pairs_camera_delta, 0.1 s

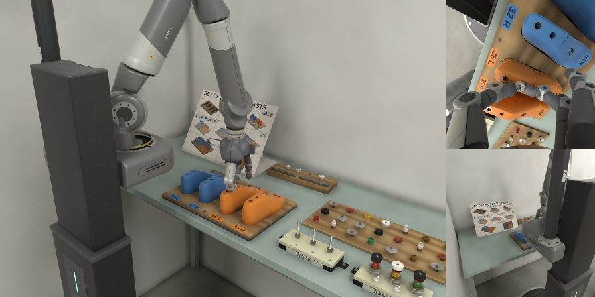R 37 122 1299, -1 92 38, 26 -36 89, 13, tips 0 -20 158, 30 95 176, 0 16 160, -30 95 176. Base. Camera 709, 1 -92 -38

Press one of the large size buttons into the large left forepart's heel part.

position x=+2 y=-7 z=+0 rotation rx=+0.0 ry=+0.9 rz=+0.4 grip=+6 thumb thumb_x=+0 thumb_y=-3 thumb_z=+0 index index_x=+0 index_y=+1 index_z=+0 middle middle_x=+0 middle_y=+4 middle_z=+0 ring ring_x=+0 ring_y=+1 ring_z=+0 | base forward=+0 left=+0 turn_left=+0.0
